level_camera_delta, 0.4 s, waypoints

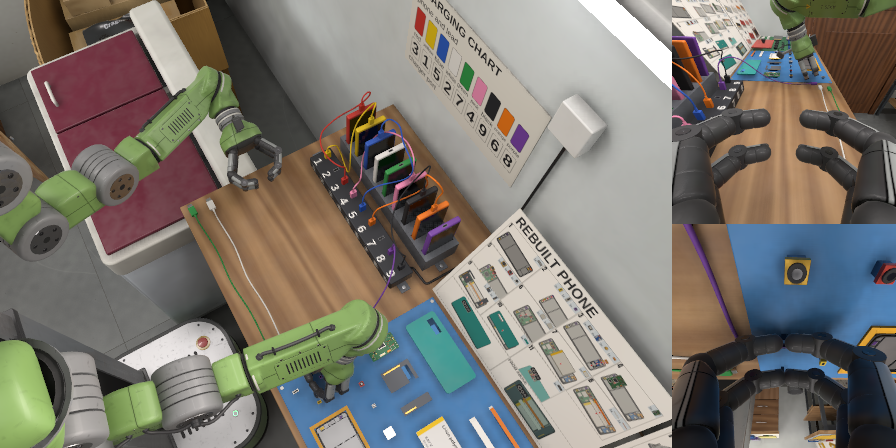R -60 1158 170, -35 91 -23, 54 0 -84, 1, tips 18 -8 130, 18 9 130, -18 7 129, -18 -6 129. L -172 1031 570, 49 28 -83, -86 0 -51, 24, tips 18 20 131, 18 -20 131, -18 -20 130, -18 19 130. Base. Camera 1172, -1 91 42, 100 2 0

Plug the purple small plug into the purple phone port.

R500500500500500500499t500501499i500498500m500498499r500502499 L500500500500500500499t500500500i500499500m500500500r500500500 B500500500
